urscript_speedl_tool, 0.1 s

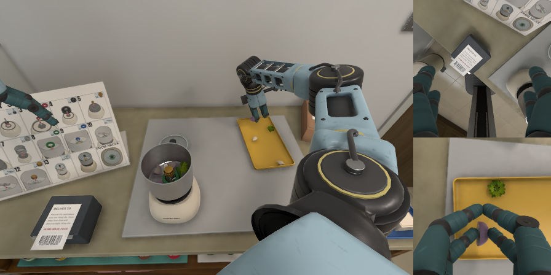R 217 532 630, 34 94 5, 14 0 -99, 0, tips 18 -6 131, 19 7 131, -19 14 131, -19 -12 131. L -381 276 278, 0 100 0, 69 0 72, 112, tips 19 66 131, 19 -66 131, -19 -66 131, -19 66 131. Base. Head -46 46. Camera 609, 0 72 69, 100 0 0

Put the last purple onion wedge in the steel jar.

speedl(in_tool([0.000, 0.000, 0.000, 0.00, 0.00, 0.00]), a=5) # right
rq_move(255) # right
set_thumb([0.000, 0.000, 0.000]) # right
set_index([0.000, 0.000, 0.000]) # right
set_middle([0.000, 0.000, 0.000]) # right
set_ring([0.000, 0.000, 0.000]) # right
speedl(in_tool([0.000, 0.000, 0.000, 0.00, 0.00, 0.00]), a=5) # left
rq_move(0) # left
set_thumb([0.000, 0.000, 0.000]) # left
set_index([0.000, 0.000, 0.000]) # left
set_middle([0.000, 0.000, 0.000]) # left
set_ring([0.000, 0.000, 0.000]) # left
set_base([0.000, 0.000, 0.00])
set_head([0.00, 0.00])
